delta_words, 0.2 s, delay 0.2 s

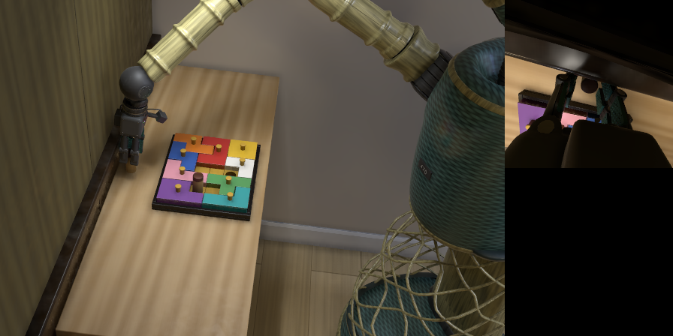R -243 1224 1456, -10 99 1, 10 0 100, 42. Camera 1291, 5 65 76, 100 -7 0

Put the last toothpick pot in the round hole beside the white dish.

R right 0 close 42
